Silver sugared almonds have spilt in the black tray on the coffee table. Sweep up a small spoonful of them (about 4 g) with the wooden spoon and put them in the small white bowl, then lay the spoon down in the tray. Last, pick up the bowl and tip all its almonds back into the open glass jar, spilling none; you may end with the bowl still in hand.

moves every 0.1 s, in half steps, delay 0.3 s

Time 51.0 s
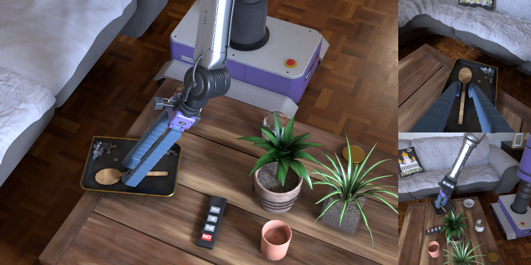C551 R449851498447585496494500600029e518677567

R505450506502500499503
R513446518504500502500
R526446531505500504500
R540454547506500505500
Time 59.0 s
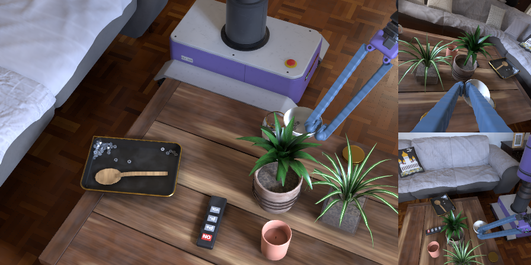C551 R579823512444573460427478565006e620645583

R484476495490512477500
R484476495489514476500
R483476498486514478500
R483478500483514480500
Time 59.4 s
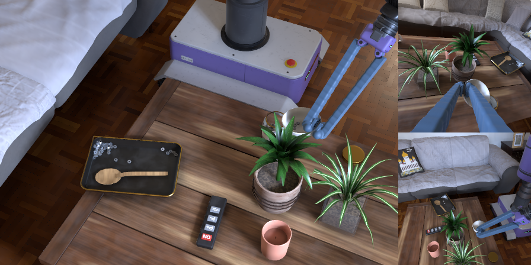C551 R577820510451577459428492569006e614638582

R481478502480514483500
R481480504480514483500
R479480506478514484500
R479480506476514485500
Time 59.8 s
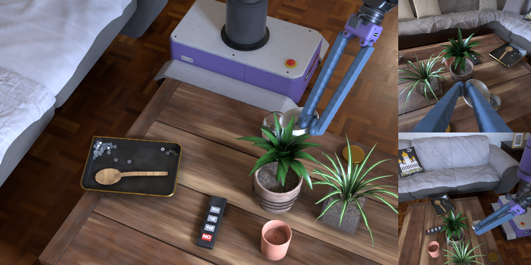C551 R574816510460579454436512576006e605628580

R480482507476514485500
R479484508475514486500
R480484510475514486500
R481484512475516486500
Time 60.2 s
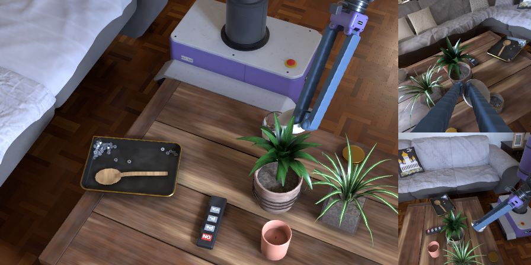C551 R569813511465575444446533578006e601626579

R479486516475516486500
R480488517474514489500
R480488517473514490500
R482490516474514492500
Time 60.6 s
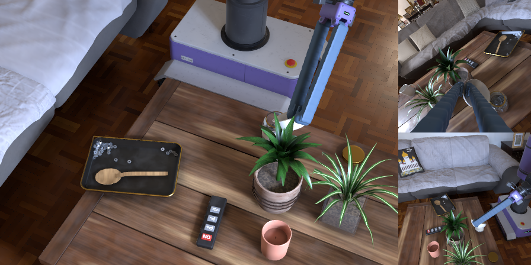C551 R564810514467567433461555574006e601631578

R487492512481510494500
R492492509488506497500
hold
R497496502497502500500
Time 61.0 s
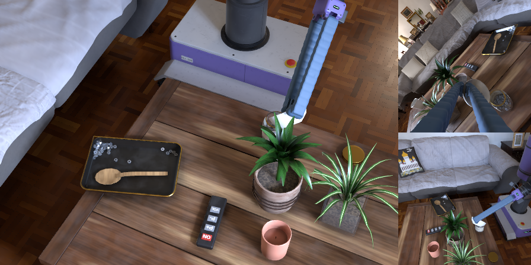C551 R561808517465557425472569566006e605642576

hold
hold
hold
R500496500
